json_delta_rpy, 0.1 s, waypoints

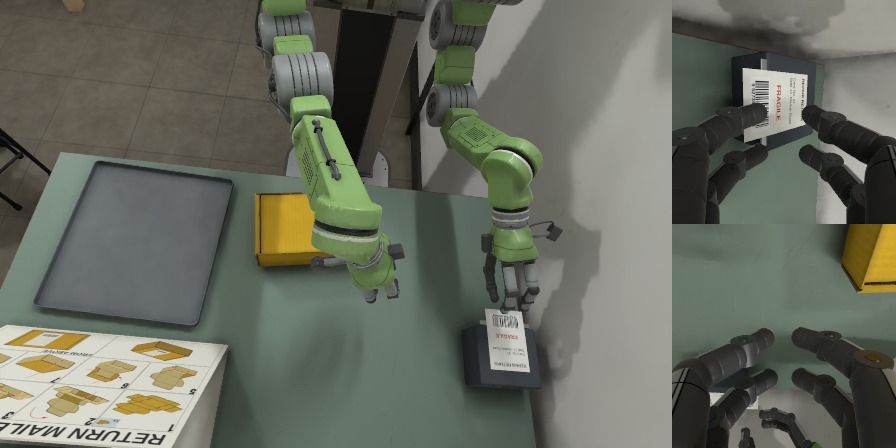R 601 54 155, -6 37 -93, -99 -16 0, 12, tips 18 -14 146, 18 14 146, -18 14 146, -18 -13 146. L 616 300 135, 73 24 -64, 66 0 75, 26, tips 18 21 146, 18 -21 147, -18 -21 147, -18 21 147. Base. Camera 808 -78 808, -42 6 -91, -8 99 10

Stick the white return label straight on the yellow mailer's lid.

{"right": {"position": {"x": -0.4, "y": 0.1, "z": 0.5}, "thumb": {"thumb_x": 0.0, "thumb_y": 0.8, "thumb_z": -0.9}, "index": {"index_x": 0.0, "index_y": 0.3, "index_z": 0.1}, "middle": {"middle_x": 0.0, "middle_y": 0.3, "middle_z": 0.1}, "ring": {"ring_x": 0.0, "ring_y": -0.3, "ring_z": 0.1}}, "left": {"position": {"x": -10.7, "y": 9.2, "z": -20.0}, "rotation": {"roll": -0.4, "pitch": 0.9, "yaw": 0.0}, "grip": 0.21, "thumb": {"thumb_x": 0.0, "thumb_y": 0.1, "thumb_z": 0.0}, "index": {"index_x": 0.0, "index_y": -0.3, "index_z": 0.1}, "middle": {"middle_x": 0.0, "middle_y": -0.3, "middle_z": 0.1}, "ring": {"ring_x": 0.0, "ring_y": 0.3, "ring_z": 0.1}}, "base": {"forward": -0.2, "left": 0.0, "turn_left": 0.0}}
